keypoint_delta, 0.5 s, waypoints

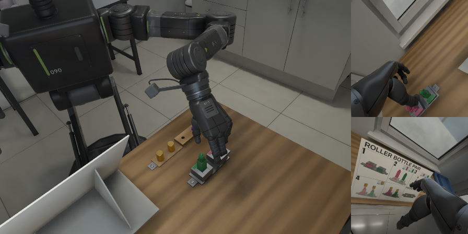R -410 358 370, 0 100 0, 35 0 -94, 96, tips 15 -12 123, 21 106 124, 4 106 125, -13 107 122, -28 104 102. L 35 504 410, 0 100 0, -49 0 87, 50, tips 18 -8 123, 18 -91 125, 5 -57 110, -10 -40 66, -22 -39 60. Base. Camera 641, -6 69 73, 100 9 0

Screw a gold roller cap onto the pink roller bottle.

R500500500500500500500500500 L500500500478500540522501460t498520499i506486499m501450516r500500500l500499500 B500500500
